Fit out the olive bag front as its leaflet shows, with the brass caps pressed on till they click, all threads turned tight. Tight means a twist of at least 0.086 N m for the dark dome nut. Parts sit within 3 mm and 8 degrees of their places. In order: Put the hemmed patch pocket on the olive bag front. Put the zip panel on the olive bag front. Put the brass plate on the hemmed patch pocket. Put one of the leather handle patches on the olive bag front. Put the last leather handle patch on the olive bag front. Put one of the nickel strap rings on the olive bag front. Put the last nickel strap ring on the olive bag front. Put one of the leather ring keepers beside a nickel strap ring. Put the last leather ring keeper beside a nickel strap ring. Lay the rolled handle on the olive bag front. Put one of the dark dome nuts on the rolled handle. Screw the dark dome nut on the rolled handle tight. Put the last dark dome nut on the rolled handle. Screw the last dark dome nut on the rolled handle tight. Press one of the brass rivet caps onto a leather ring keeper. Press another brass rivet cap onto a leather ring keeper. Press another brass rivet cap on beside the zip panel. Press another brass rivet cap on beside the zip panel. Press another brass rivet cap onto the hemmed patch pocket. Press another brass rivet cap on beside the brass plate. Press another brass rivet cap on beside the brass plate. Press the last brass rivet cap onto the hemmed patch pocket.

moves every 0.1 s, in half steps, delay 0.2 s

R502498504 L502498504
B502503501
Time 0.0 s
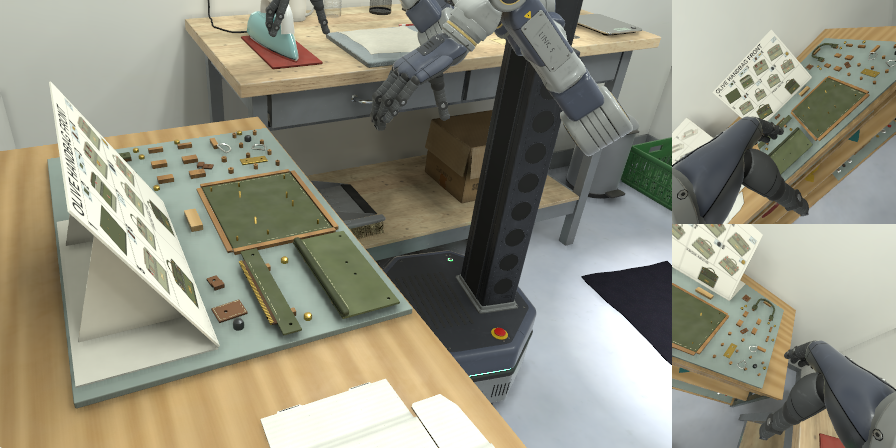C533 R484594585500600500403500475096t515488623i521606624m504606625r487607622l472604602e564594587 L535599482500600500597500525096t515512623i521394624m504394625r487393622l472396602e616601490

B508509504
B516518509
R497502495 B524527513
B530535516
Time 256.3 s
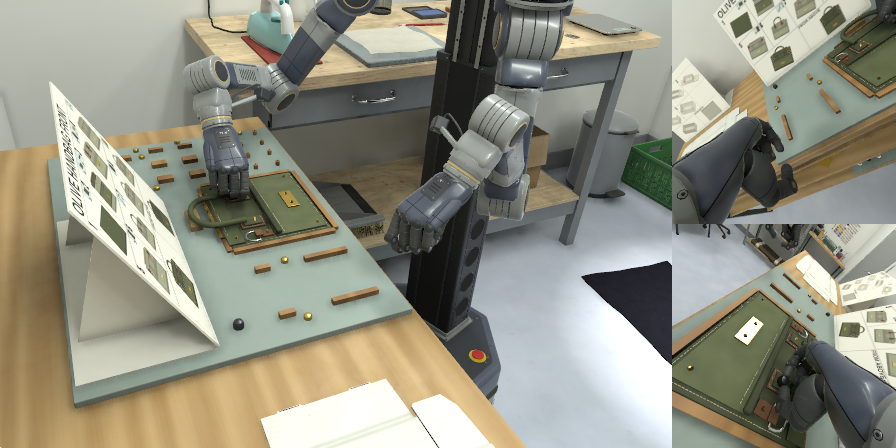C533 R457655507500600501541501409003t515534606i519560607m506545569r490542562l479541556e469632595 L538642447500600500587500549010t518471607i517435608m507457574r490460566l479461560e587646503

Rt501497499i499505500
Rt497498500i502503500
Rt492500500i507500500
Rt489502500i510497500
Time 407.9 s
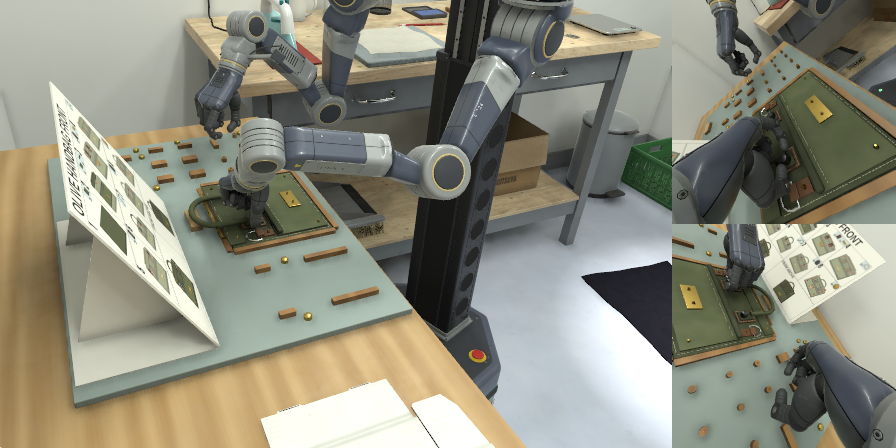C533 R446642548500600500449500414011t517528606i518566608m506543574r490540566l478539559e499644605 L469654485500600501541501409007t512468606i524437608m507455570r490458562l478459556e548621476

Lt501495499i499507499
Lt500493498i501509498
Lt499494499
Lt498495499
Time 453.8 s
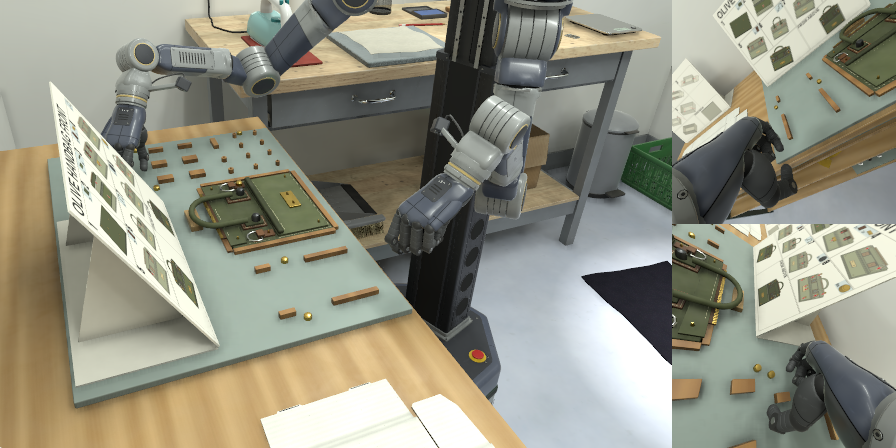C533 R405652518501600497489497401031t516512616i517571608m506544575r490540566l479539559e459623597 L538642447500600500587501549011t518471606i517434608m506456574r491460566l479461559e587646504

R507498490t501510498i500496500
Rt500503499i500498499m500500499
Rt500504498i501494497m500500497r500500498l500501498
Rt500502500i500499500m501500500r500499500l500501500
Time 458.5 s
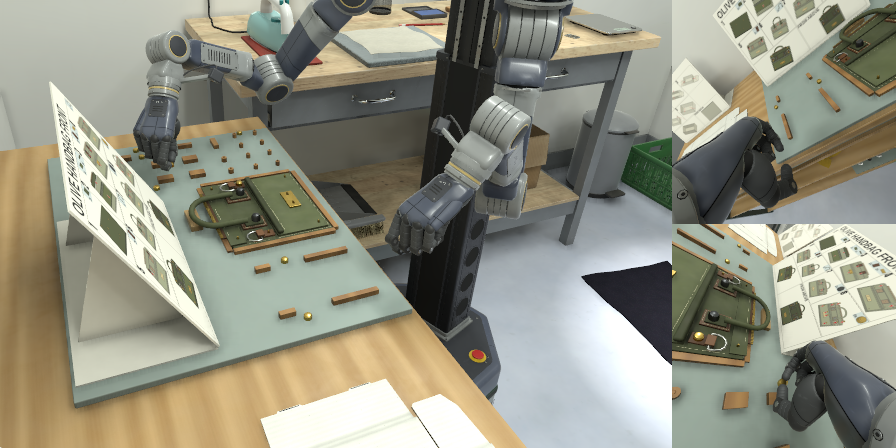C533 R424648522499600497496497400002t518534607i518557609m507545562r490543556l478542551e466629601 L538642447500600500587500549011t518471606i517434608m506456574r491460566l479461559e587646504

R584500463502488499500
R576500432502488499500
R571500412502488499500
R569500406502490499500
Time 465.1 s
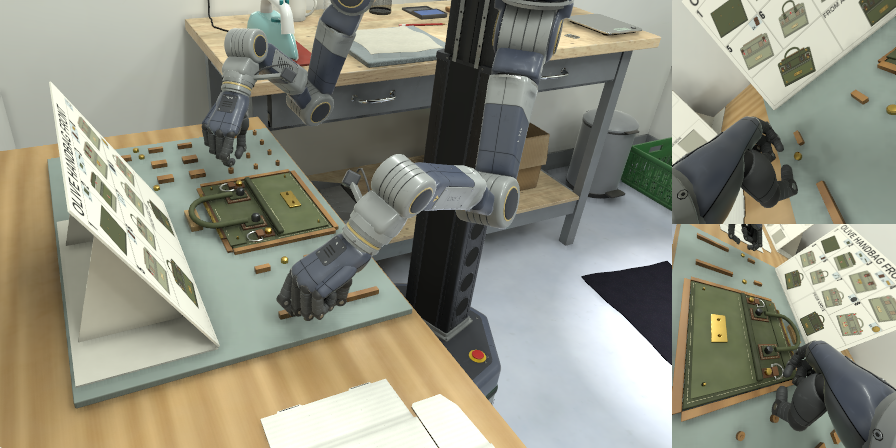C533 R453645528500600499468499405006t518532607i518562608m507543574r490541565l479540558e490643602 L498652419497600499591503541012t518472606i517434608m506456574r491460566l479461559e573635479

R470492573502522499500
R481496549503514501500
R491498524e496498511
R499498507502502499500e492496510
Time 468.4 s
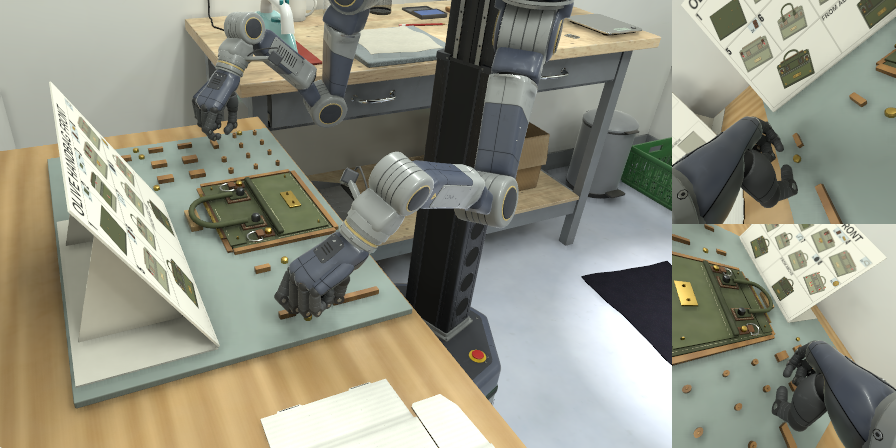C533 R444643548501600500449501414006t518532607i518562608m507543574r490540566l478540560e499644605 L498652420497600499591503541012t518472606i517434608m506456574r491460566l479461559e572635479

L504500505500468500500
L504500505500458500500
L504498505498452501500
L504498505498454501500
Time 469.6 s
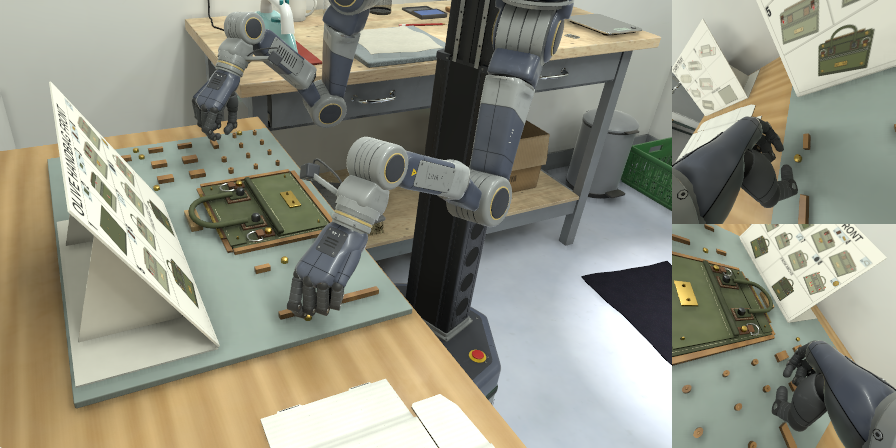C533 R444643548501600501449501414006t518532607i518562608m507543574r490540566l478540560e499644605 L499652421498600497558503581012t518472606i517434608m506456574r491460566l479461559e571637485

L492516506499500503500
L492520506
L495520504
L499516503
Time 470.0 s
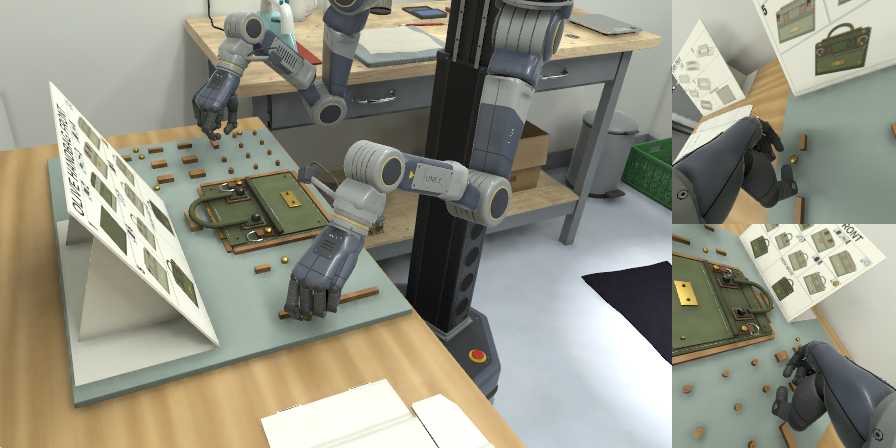C533 R444643548501600500449501414006t518532607i518562608m507543574r490540566l478540560e499644605 L497654422498600497558504581012t518472606i517434608m506456574r491460566l479461559e571638485

L501512502
L501508502
hold
hold
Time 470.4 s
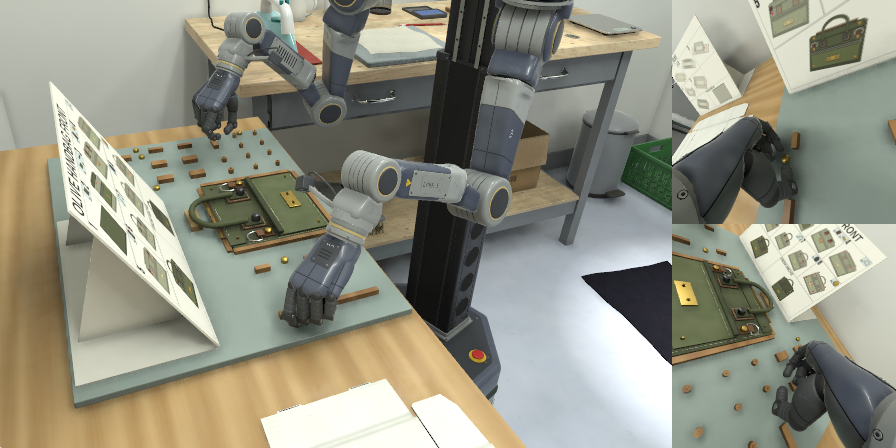C533 R444643548501600500449501414006t518532607i518562608m507543574r490540566l478540560e499644605 L497658422497600497558504581012t518472606i517434608m506456574r491460566l479461559e571639487

hold
Lt500495500i501505500
hold
Li501505500
Li500505500
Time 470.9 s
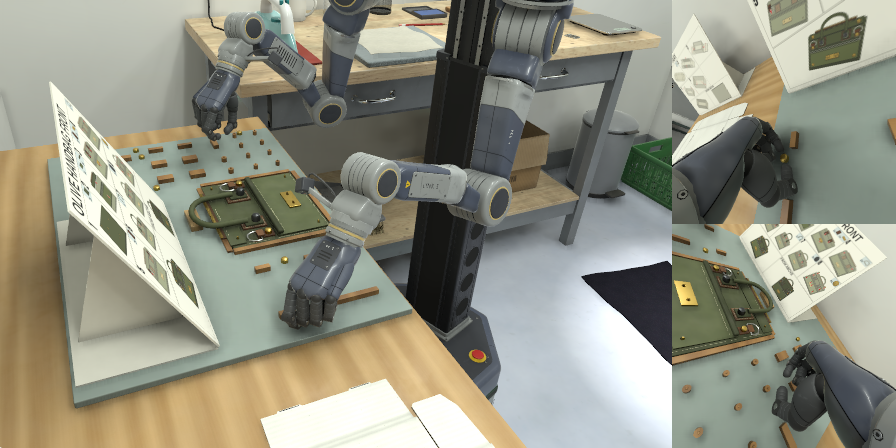C533 R444643548501600500449501414006t518532607i518562608m507543574r490540566l478540560e499644605 L497658422497600497558504581009t518470606i518436608m506456574r491460566l479461559e572639487

Lt500499500i500505500
Lt500499500i500505500
Li500501500
Lt501497498i501504497m500500499r499500499
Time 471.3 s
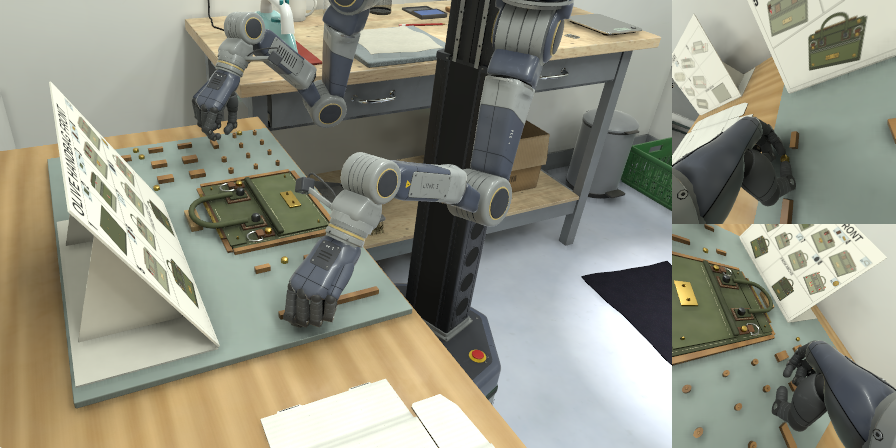C533 R444643548501600500449501414006t518532607i518562608m507543574r490540566l478540560e499644605 L497658422497600497558504581003t518467606i518442608m506456574r491460566l479461559e572639487

Lt501491495i502509494m500500497r499500497l500500498
Lt502487493i503513492l501500497
Lt501488494i502512493m500500497r500500497
Lt501486493i503513493m500500497r500500497l501499497
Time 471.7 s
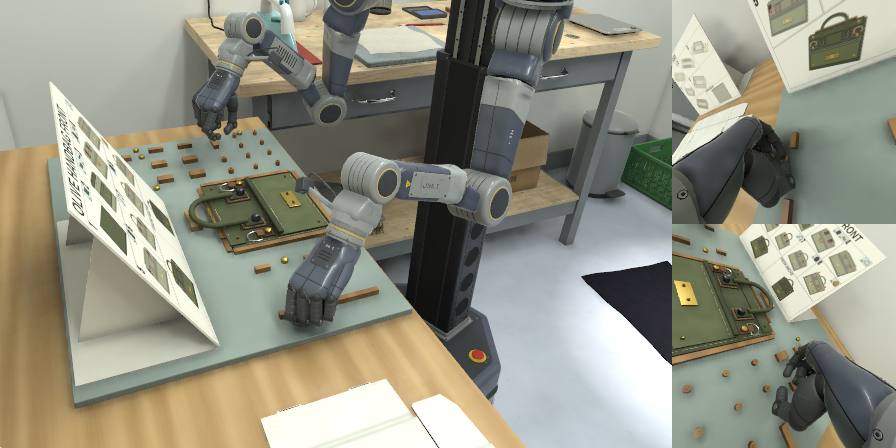C533 R444643548501600500449501414006t518532607i518562608m507543574r490540566l478540560e499644605 L497658422497600497558504581001t518466606i519443607m506456572r490460565l479461558e571639487

Lm500500497r500500497
Lm500500497r500500497l500500498
Lm500500497r500500497l500500498
L502498499
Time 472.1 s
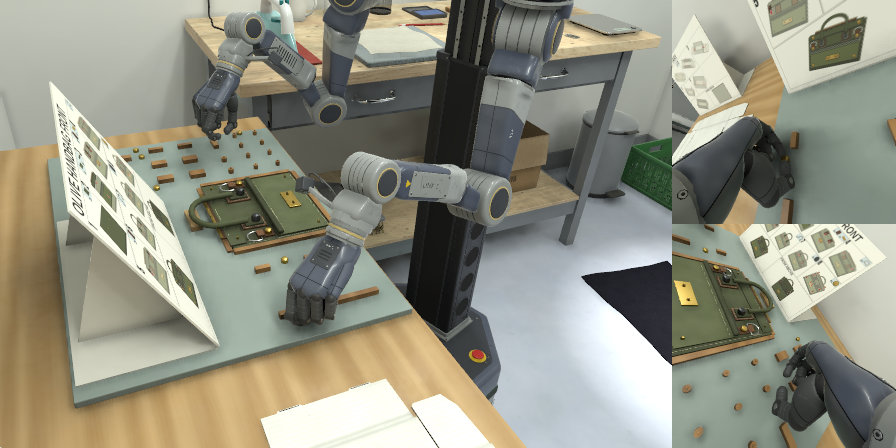C533 R444643548501600500449501414006t518532607i518562608m507543574r490540566l478540560e499644605 L497658422497600497558504581001t517466606i518443608m506456568r490460561l479460555e571639487

L502494499m500500497r500499497l500499498
L501486502
L500478504500502500500
L492476515500506500500m500499498r500499499l500499499
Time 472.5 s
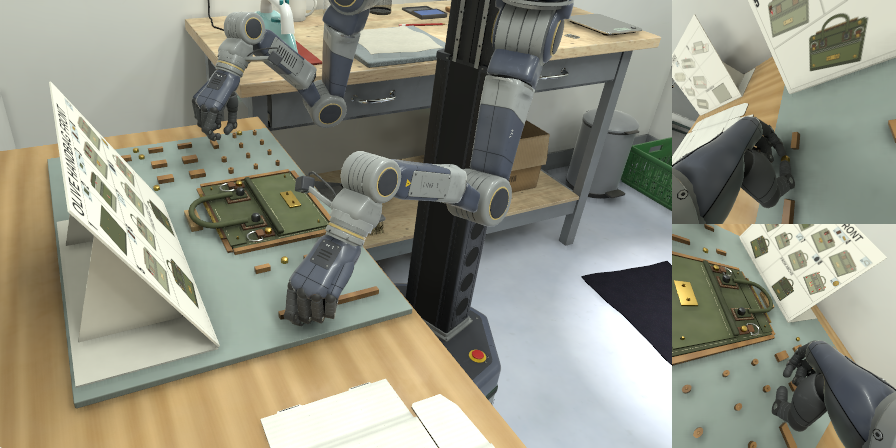C533 R444643548501600500449501414006t518532607i518562608m507543574r490540566l478540560e499644605 L497657422498600497558504581001t517466606i518443608m506456565r490460558l479460553e571639487

L479478532500510500500
L465486554502516499500
L450494574502522499500t502486492r500499499l500499499
L443496586502526499500
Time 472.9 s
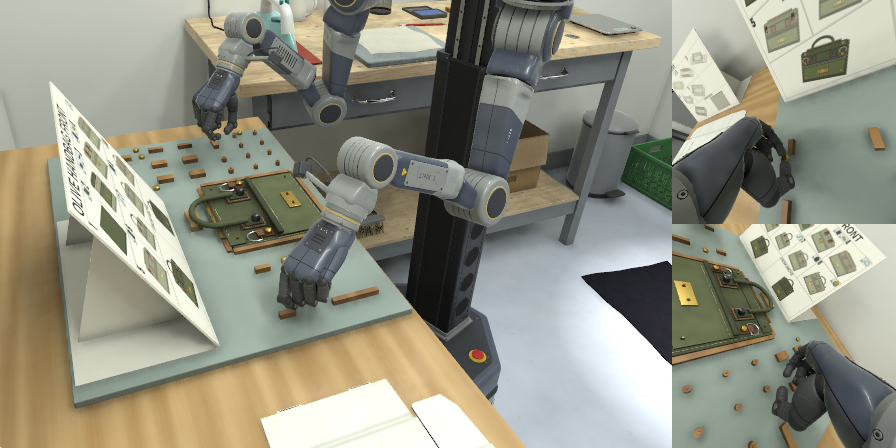C533 R444643548501600501449501414006t518532607i518562608m507543574r490540566l478540560e499644605 L494653426497600497562504578001t517466606i518443608m506455563r490459557l478459552e570638486

L440498590502528499500
L440500590502528499500
L440500590501528497500
L441498587499528498500
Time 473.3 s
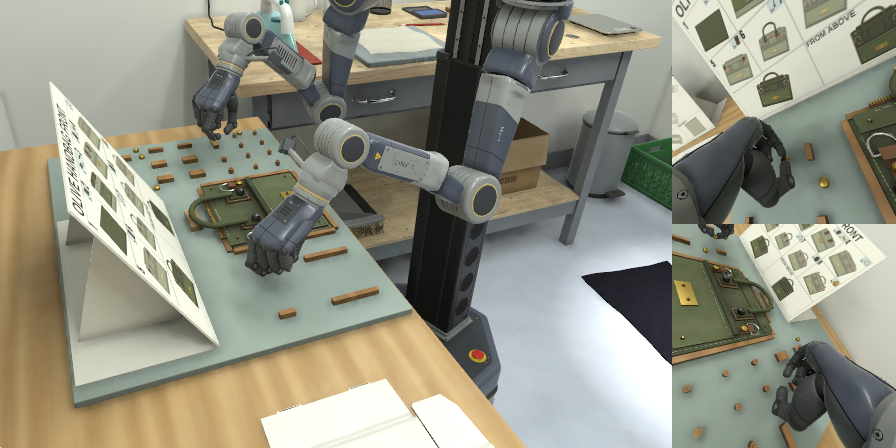C533 R444643548501600500449501414006t518532607i518562608m507543574r490540566l478540560e499644605 L480652446498600499577502563002t517466606i518443608m506455563r490458556l478458551e566638488

L446498583500526500500
L455500569502522499500
L470498549503516501500
L484498527501510502500e491494495
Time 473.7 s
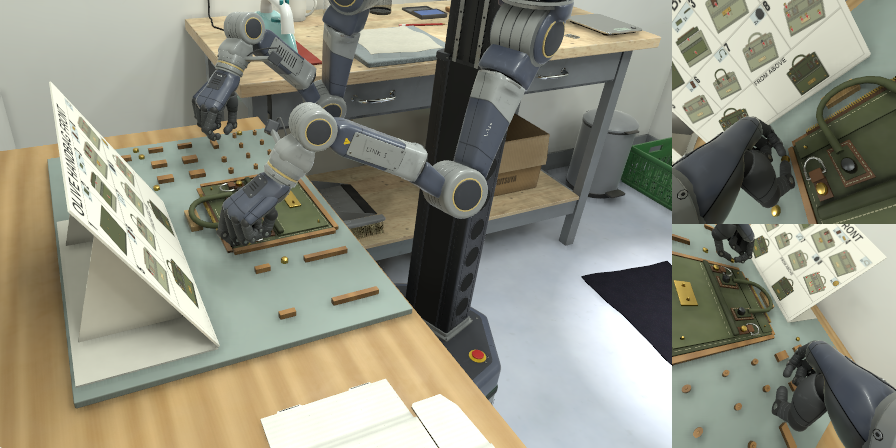C533 R444643548501600500449501414006t518532607i518562608m507543574r490540566l478540560e499644605 L467653464500600499589500546002t517466606i518443608m506455563r490458556l478458551e560636489

L494498511e497496495
hold
hold
hold
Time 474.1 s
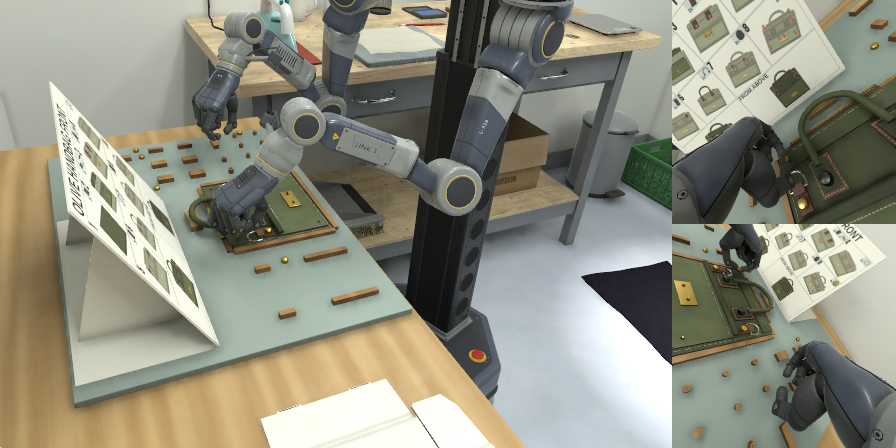C533 R444643548501600500449501414006t518532607i518562608m507543574r490540566l478540560e499644605 L463652470500600500591500541002t517466606i518443608m506455563r490458556l478458551e558635488

L502500499
L502502499
L503506497
L503508497
L502508499
L501510502
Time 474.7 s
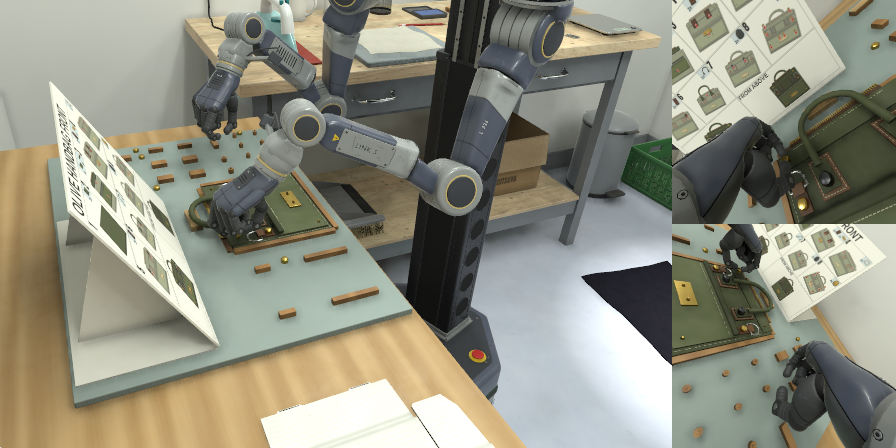C533 R444643548501600500449501414006t518532607i518562608m507543574r490540566l478540560e499644605 L463653469500600500591500541002t517466606i518443608m506455563r490458556l478458551e558635489

L503512501
L503514501
L503512501
L503514501
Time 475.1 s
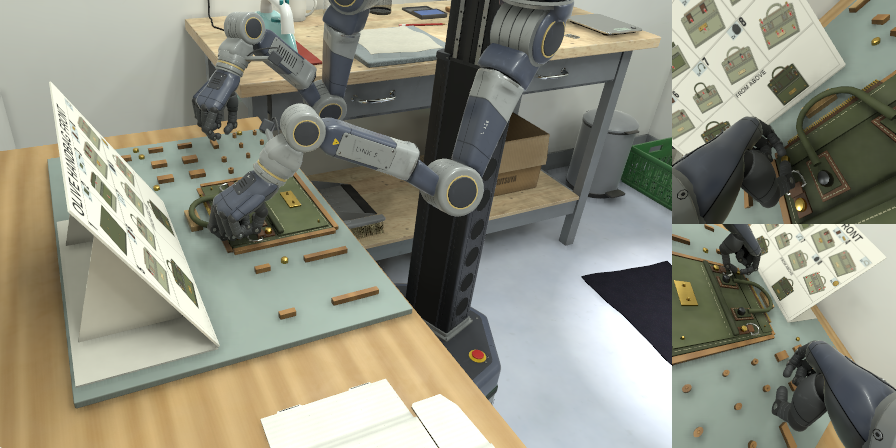C533 R444643548501600500449501414006t518532607i518562608m507543574r490540566l478540560e499644605 L463655469499600500591501541002t518466606i518443608m506455563r490458556l478458551e558635489

L504514500
hold
hold
L502500499500500500500
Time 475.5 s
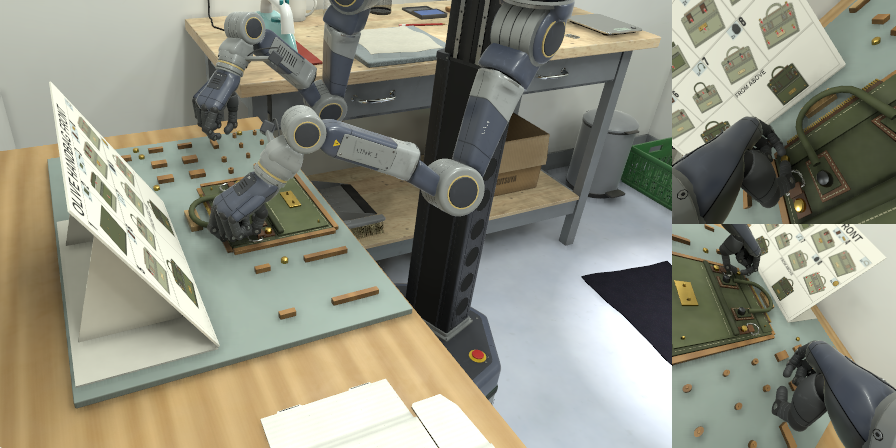C533 R444643548501600500449501414006t518532607i518562608m507543574r490540566l478540560e499644605 L463656469499600500591502541002t518466606i519443608m506455563r490458556l478458551e559635489

hold
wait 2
L503498501
hold
hold
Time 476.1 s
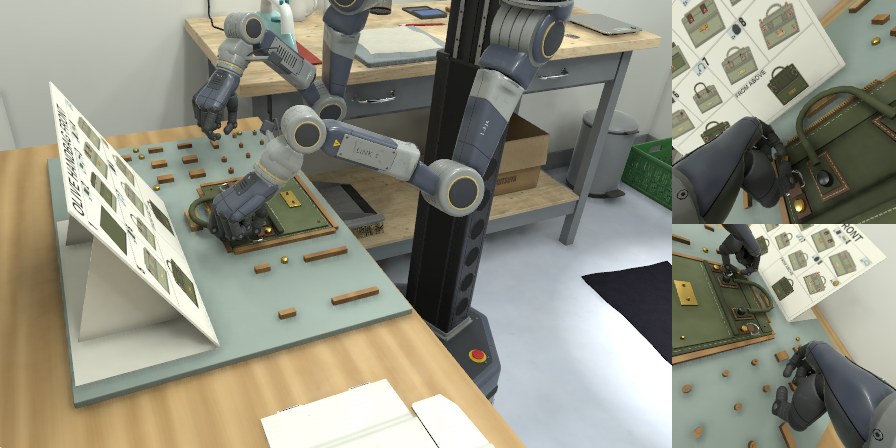C533 R444643548501600500449501414006t518532607i518562608m507543574r490540566l478540560e499644605 L463655469499600500591502540002t518466606i519443608m506455563r490458556l478458551e559636489

hold
Lt501490495i502510495r500499500
Lt500497499i500503499r500499500
Lt500501500i500499500r500501500
Lt500503500i500498500r500501500
Lt500504501i500496500
Lt500503500
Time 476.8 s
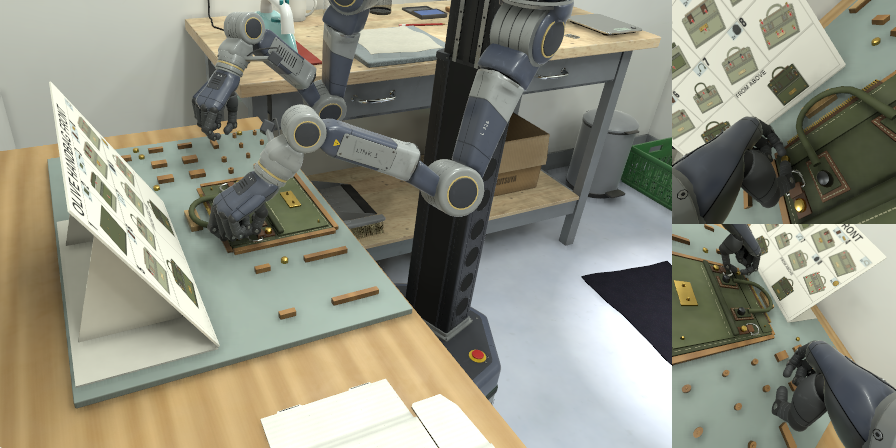C533 R444643548501600500449501414006t518532607i518562608m507543574r490540566l478540560e499644605 L463655469499600500591501541002t518466606i518443608m506455563r490457556l478458551e559635489

Lt500501500i499497500m500500501r500500501l500500501
Lt500499500m500501505r500500503l500502504
Lt500499500m500501506r500501504l500501503
Lm500500506r500501507l500501504
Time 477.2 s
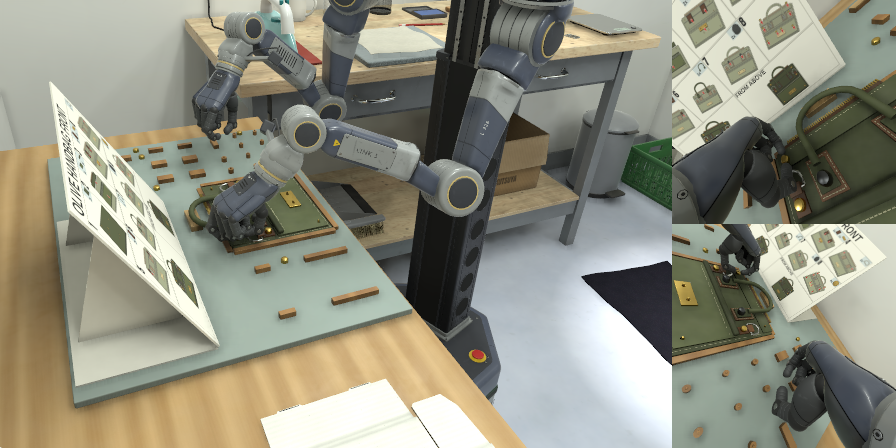C533 R444643548501600500449501414006t518532607i518562608m507543574r490540566l478540560e499644605 L463655469499600500591501541007t518470606i518439608m506455563r490458556l478458551e559636489

Lm500500506
Lm500500505r500501504l501502504
Lm500501504
R499500498t500496500i499503500 L502500499m500500502r500500502l501501503
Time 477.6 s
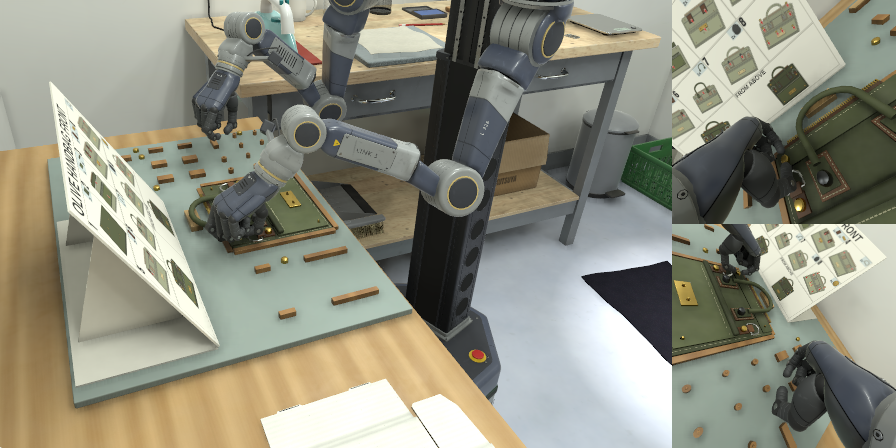C533 R444643548501600500449501414006t518532607i518562608m507543574r490540566l478540560e499644605 L463655469499600500591501541007t518469607i518438608m506456570r491459563l478459555e559636489

R490502487500506500500 L502502499
R477506473498516501500 L504500500501500497500
R457512454499528503500 L506488499l500500501
R440516437499538503500 L516478497
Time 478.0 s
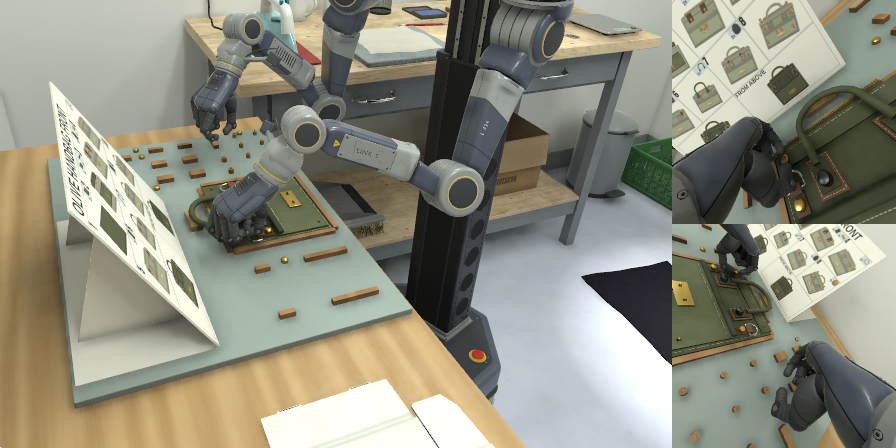C533 R443644547501600500448501414008t518530607i518564608m507543574r490540566l478540560e498644605 L463656469499600500591501541006t518469607i518438608m507457574r491460565l479461558e559636489

R432518426497542503500 L539476489500498500500
R430520425495544504500 L566478480500496500500
R431518426498544505500e432474468 L591480473500496500500
R438516434498540505500e436470461 L607484470
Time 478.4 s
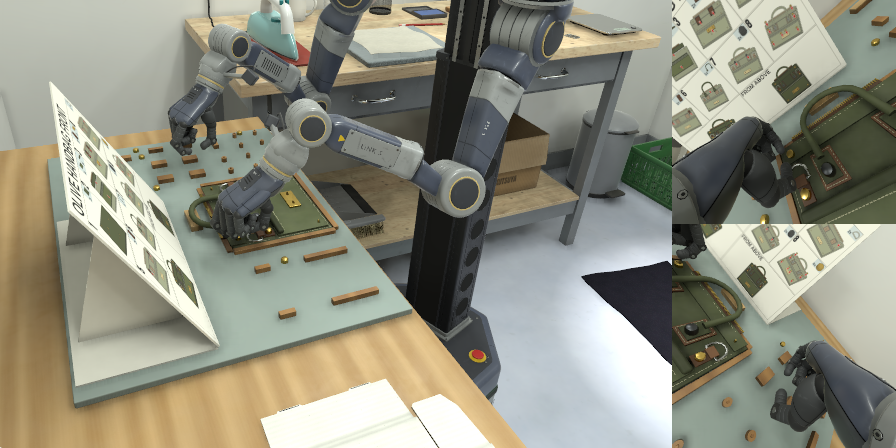C533 R430647534500600500427500432011t518528607i517565608m507543574r490540566l478540560e487641603 L467652468500600500591500541006t518469607i518438608m507456574r491460566l479461560e560636489

R455512450497528503500 L615486467502496499500
R472506469497518503500 L616488466501496497500
R489502485499510503500 L615488468501496497500
L615486467501496497500
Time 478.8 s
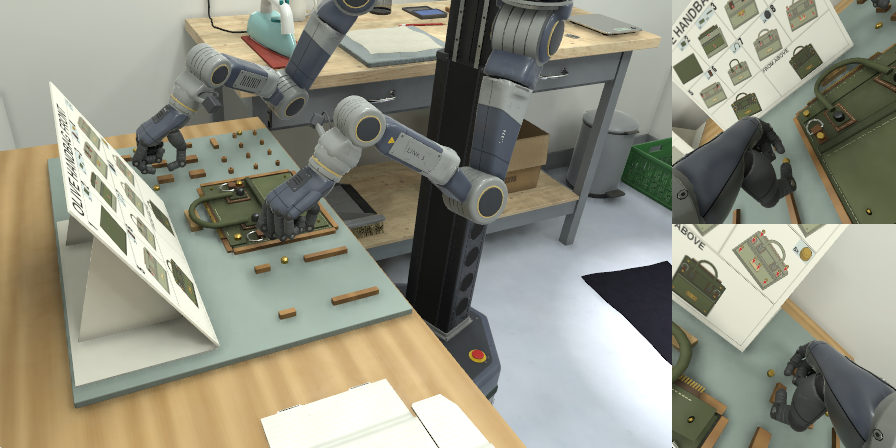C533 R418651520498600499412498453011t518528607i517565608m507543574r490540566l478540560e474635595 L486649462499600500590501543006t518469607i518438608m507456574r491460566l479461560e573642494

L615486467499496498500
L613486468499496498500
L608488467
L598490470501498497500
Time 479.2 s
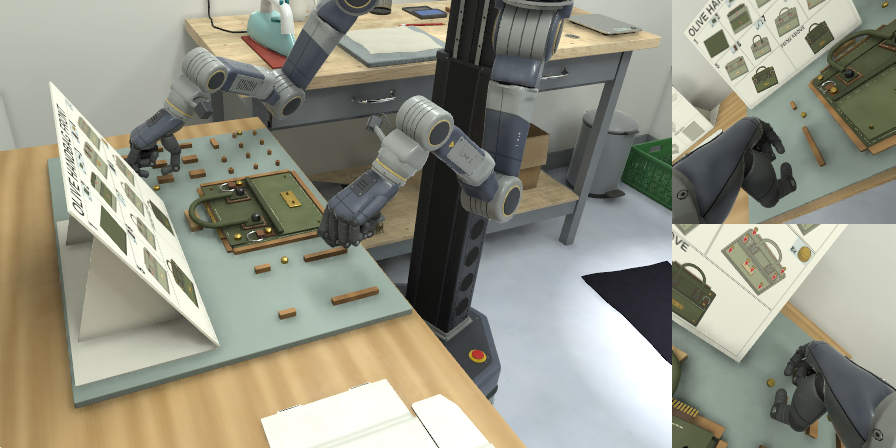C533 R415652517497600499409496459011t518528607i517565608m507543574r490540566l478540560e473635593 L514645454500600500588500547006t518469607i518438608m507456574r491460566l479461560e582645502

L574492479
L547494487502498499500
L523496494
L508498498
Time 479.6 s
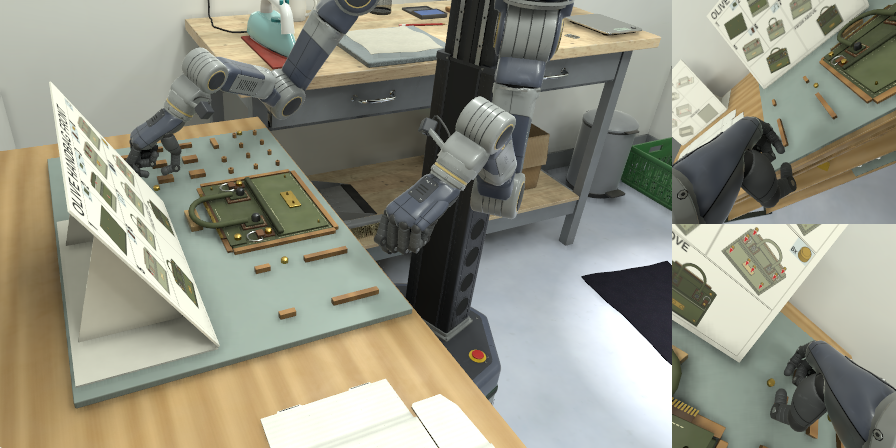C533 R415652517497600499409496459011t518528607i517565608m507543574r490540566l478540560e473635593 L535643448500600500587500548006t518469607i518438608m507456574r491460566l479461560e585646505

L503500501499500498500
R501498502
hold
R500500500
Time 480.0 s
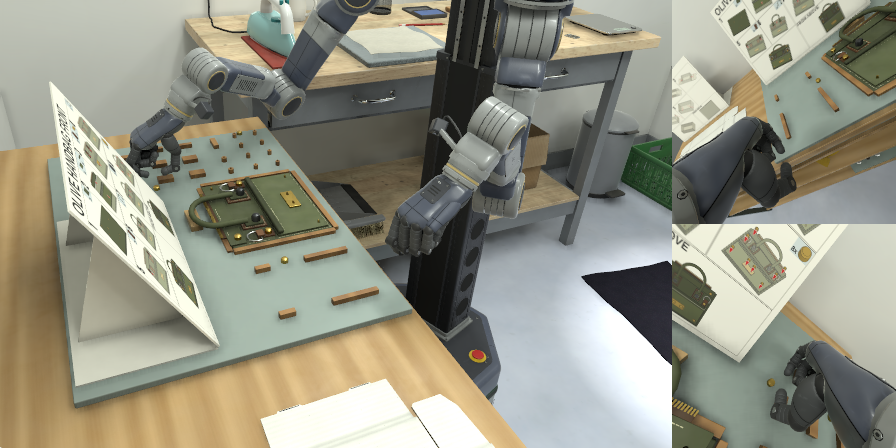C533 R415652517497600499409496459011t518528607i517565608m507543574r490540566l478540560e473635593 L538643447501600501587499549006t518469607i518438608m507456574r491460566l479461560e586646505

R501506497
R504514494
R505522491
R503524492
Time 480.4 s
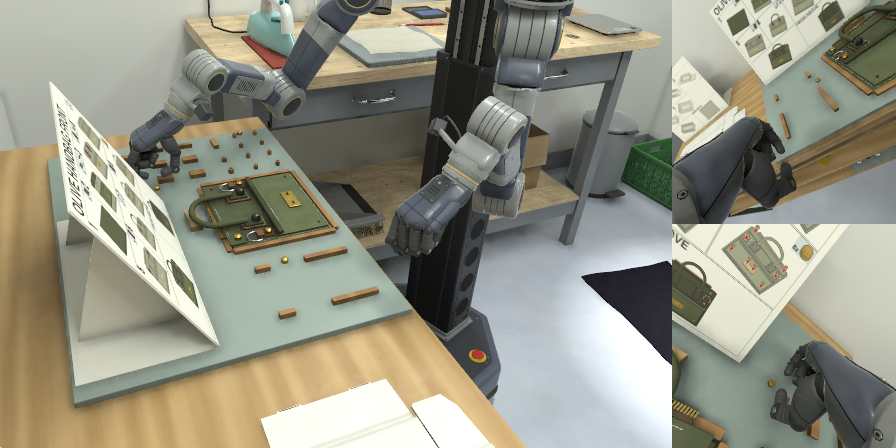C533 R415652517497600499409496459011t518528607i517565608m507543574r490540566l478540560e473635593 L538643447501600500587499549006t518469607i518438608m507456574r491460566l479461560e586646505

R503520497
R503514501
R501506502
hold
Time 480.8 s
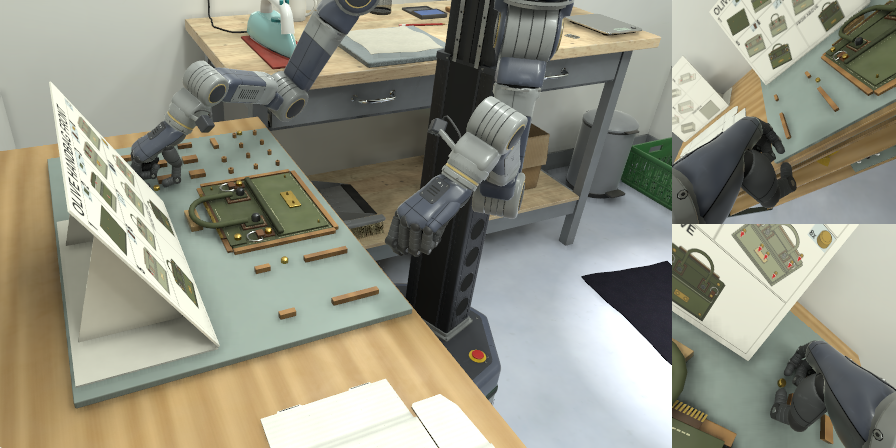C533 R416658515497600499409496459011t518528607i517565608m507543574r490540566l478540560e475636592 L538643447501600500587499549006t518469607i518438608m507456574r491460566l479461560e586646505

hold
Rt500505500i501495500
hold
Ri501494500
Ri501495500
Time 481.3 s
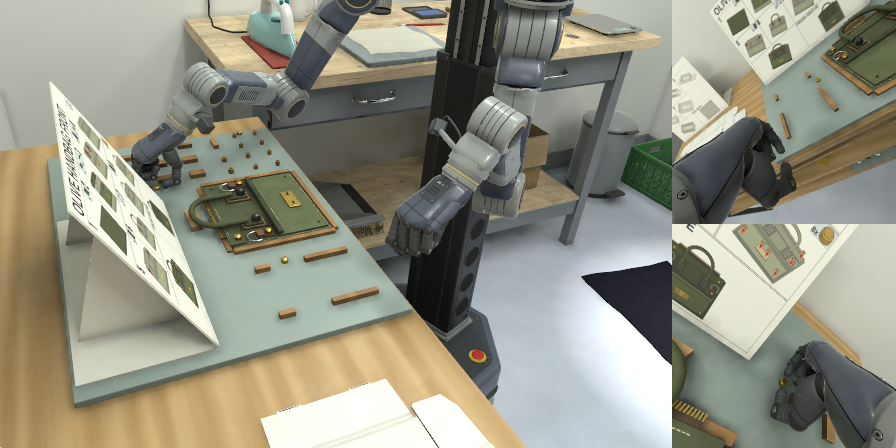C533 R415658515497600499409496459009t518530607i518563608m507543574r490540566l478540560e475636593 L538643447501600500587499549006t518469607i518438608m507456574r491460566l479461560e586646505

Rt500502500i501495500
Ri500495500
Rt500500499i500497498
Rt501506496i501493495m500500498r500500498l500500498
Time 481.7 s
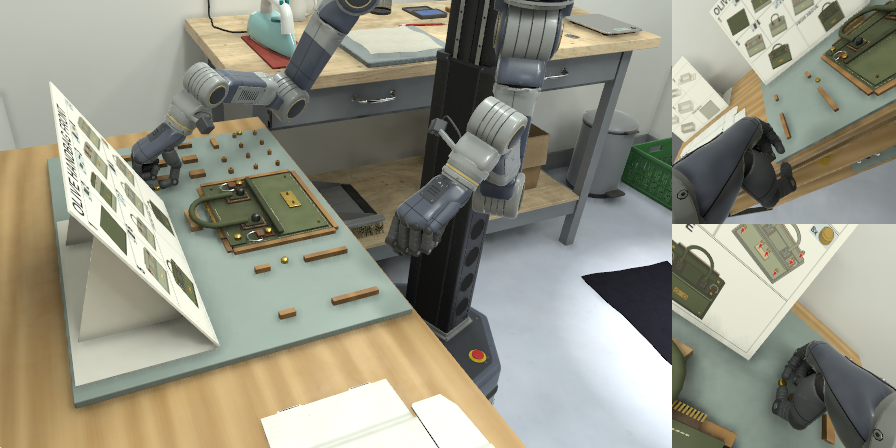C533 R415658515496600499409496459002t518533607i519558609m507543574r490540566l478540560e475636593 L538643447501600500587499549006t518469607i518438608m507456574r491460566l479461560e586646505

Rt501511493i502489492m500500497r500500497
Rt501513493i502489493m500500497l501500497
Rt501514493i503487493m500500497r500500497
Rm500500497r500500497l501501498
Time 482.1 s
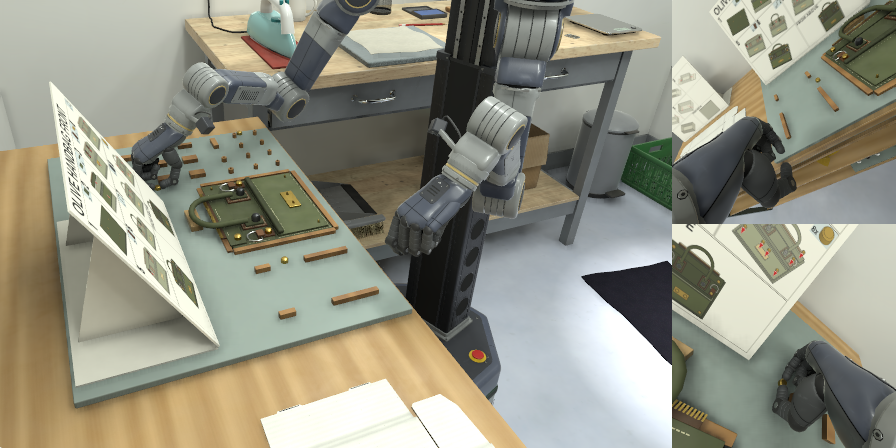C533 R415658515497600499409496459001t518534606i519556607m507543572r490540564l478540558e475636593 L538643447501600500587499549006t518469607i518438608m507456574r491460566l479461560e586646505

Rm500500497l501501498
Rm500500497r500500497l500500498
Rm500500497l500500498
hold
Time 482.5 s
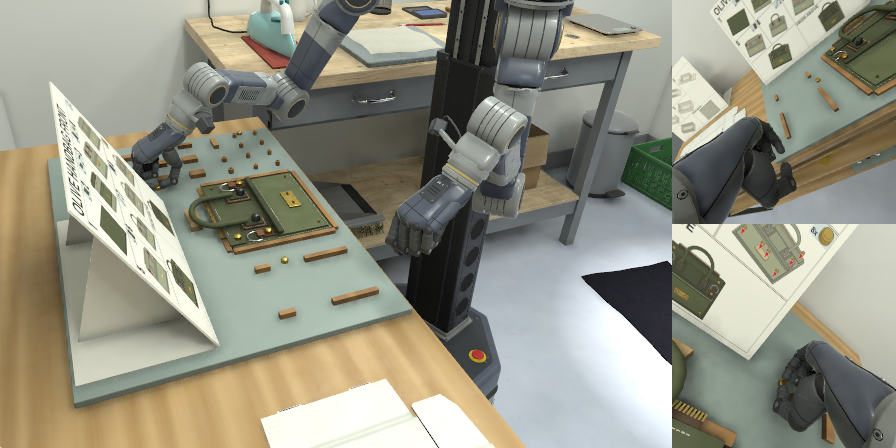C533 R415658515496600499409496459001t518534606i518556608m507543568r490540561l479540555e475636593 L538643447501600500587499549006t518469607i518438608m507456574r491460566l479461560e586646505

R501494502m500500497r500501497l500501498
R503488501
R506480499499498498500
R517474499499492498500m500501499r499501499l500501498
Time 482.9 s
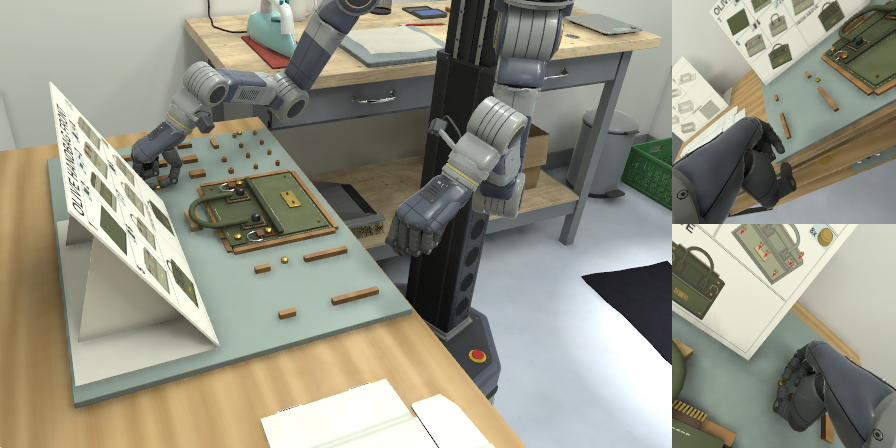C533 R415658515497600499409496459001t517534606i518556608m507543565r490541558l479541553e475636593 L538643447501600500587499549006t518469607i518438608m507456574r491460566l479461560e586646505

R543478498500478500500
R570486494502464499500
R592492490501450497500m500501499r500502499e525514521
R601498490503446497500
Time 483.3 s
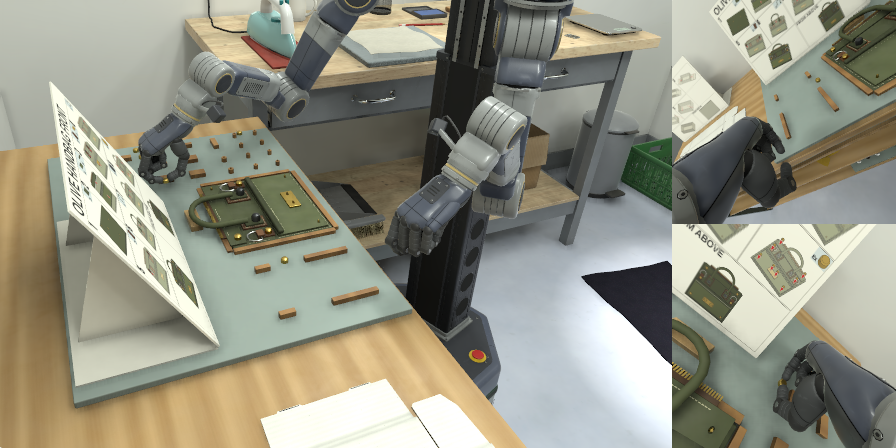C533 R422653515498600499415497448001t517534606i518556608m507544563r490542556l478542551e475636593 L538643447501600500587499549006t518469607i518438608m507456574r491460566l479461560e586646505

R584500492503456497500
R557500494501468497500
R528500498
R509500500499496498500
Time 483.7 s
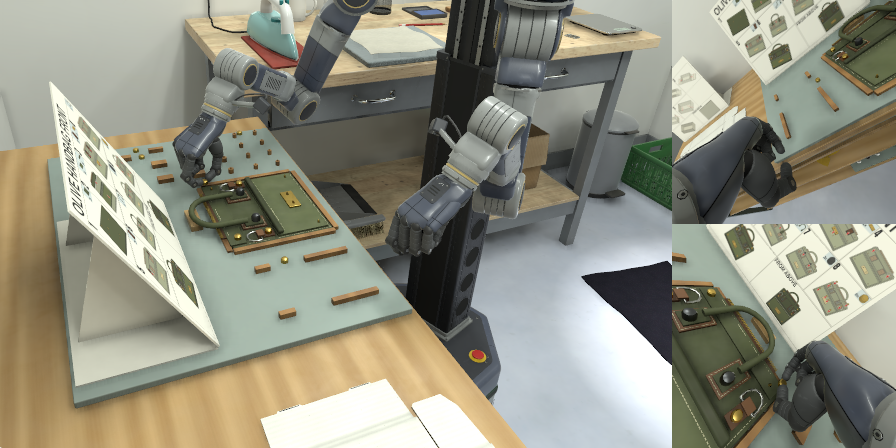C533 R441653513499600500438499422002t517534606i518556608m507545563r490543556l478542551e481640597 L538643447501600500587499549006t518469607i518438608m507456574r491460566l479461560e586646505

L501498502
hold
hold
R500500500
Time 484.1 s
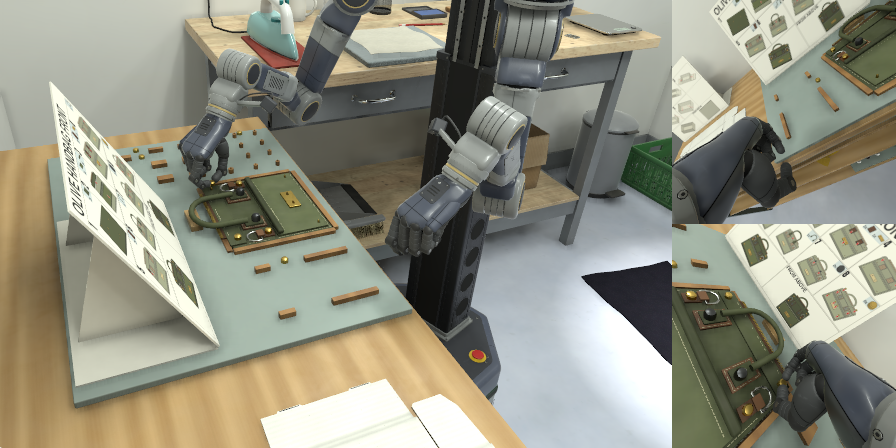C533 R443653512500600499441500419002t517534606i518556608m507545563r490543556l478542551e483640597 L538643447501600500587499549006t518469607i518438608m507456574r491460566l479461560e586646504

R500502500
R500506500
R500510500
R501510502
R501508502
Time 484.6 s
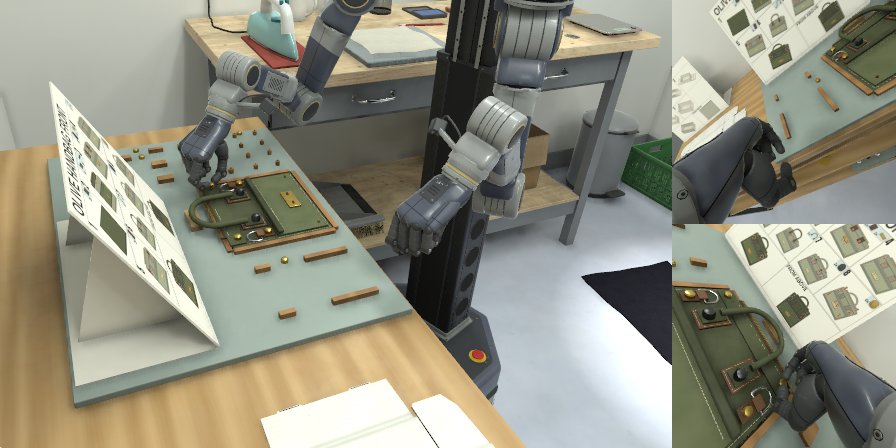C533 R443654512500600499441500419002t517534606i518556608m507545563r490543556l478542551e483640597 L538643447501600500587499549006t518469607i518438608m507456574r491460566l479461560e586646504

R501510502
R501510502
R501512502
R501514502502500499500
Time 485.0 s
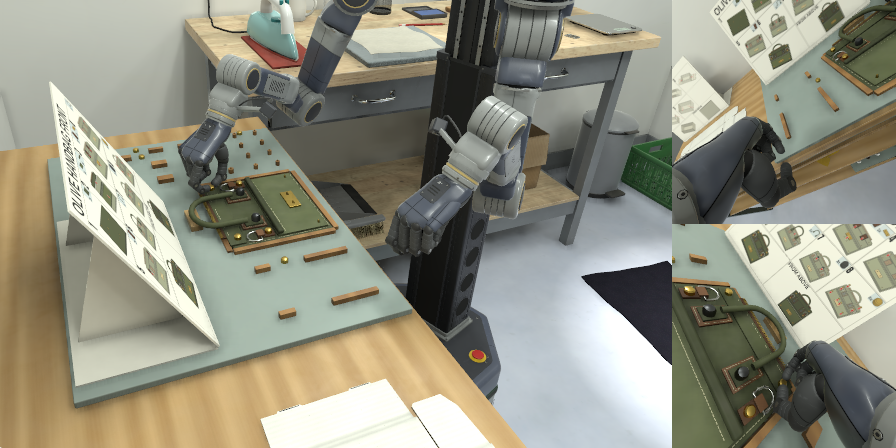C533 R443655512500600499441499419002t517534606i518557608m507545563r490543556l478542551e484641598 L538643447501600500587499549006t518469607i518438608m507456574r491460566l479461560e586646504

hold
hold
R498500501500500500500
hold
hold
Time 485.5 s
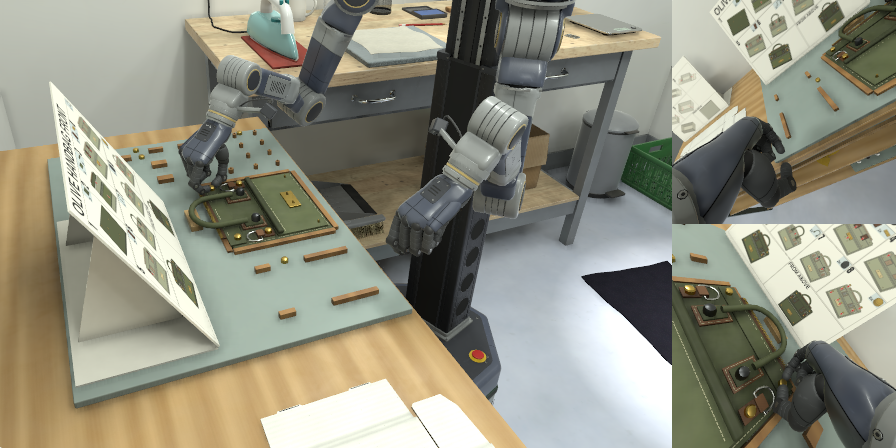C533 R443656512500600499441499419002t518534606i518557608m507545563r490543556l478542551e485641598 L538643447501600500587499549006t518469607i518438608m507456574r491460566l479461560e586646504

hold
R501498502
hold
hold
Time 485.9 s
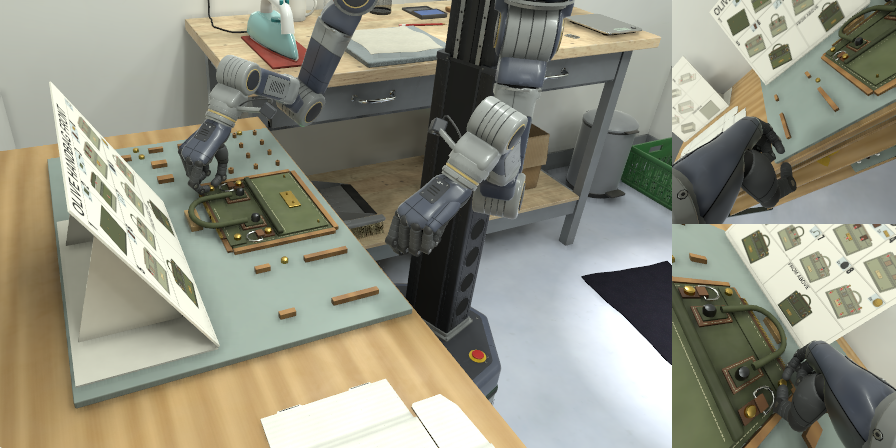C533 R443656512499600499441499419002t518534606i518556608m507545563r490543556l478542551e484641597 L538643447501600500587499549006t518469607i518438608m507456574r491460566l479461560e585646504

hold
Rt502512494i503488493
Rt501506497i501494497
Rt500499500i500501500
Rt500498500i500502500
Rt500496501i500503500
Rt500496501i500503500
Rt500498500i499503500m500500501
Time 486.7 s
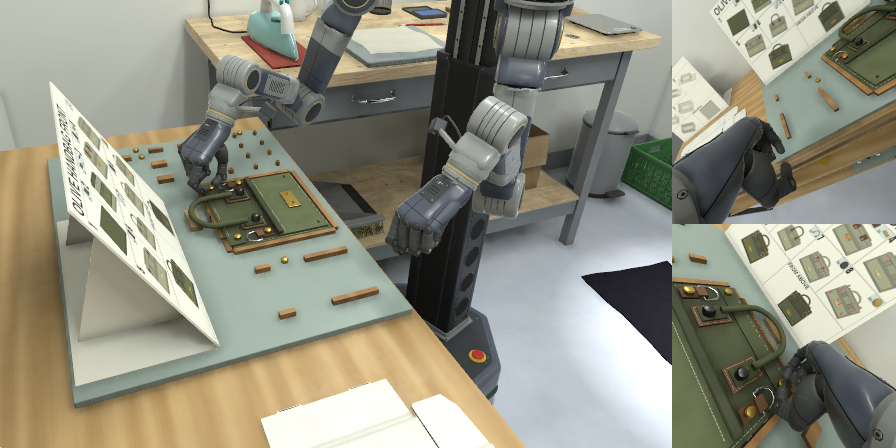C533 R443655512500600499441499419004t518532607i518558608m507545562r490543556l478542551e484641597 L538643447501600500587499549006t518469607i518438608m507456574r491460566l479461560e586646504

Rt500501499i499503499m500499505r500499502l500499501
Rm500498507r500498506l501498505
Ri500501500m500498508r500498504l501497505
Rt500501500m500500506r500498506l501498506
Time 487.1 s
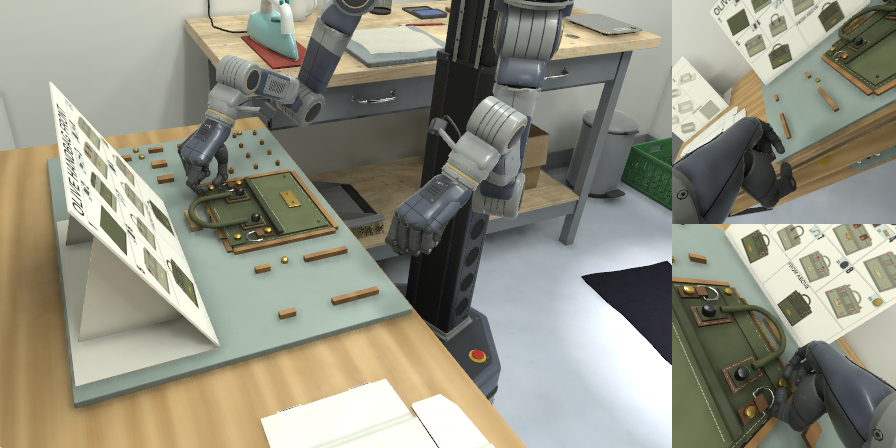C533 R443655512500600499441499419007t518530607i518561608m507544565r490543557l478541551e484641597 L538643447501600500587499549006t518469607i518438608m507456574r491460566l479461560e586646504

Rm499501505r500499505
Rr500499505l500500503
Rt500499500i500502500r500500502
R501502502t500496500i500504500m500500501r500500501l500500502
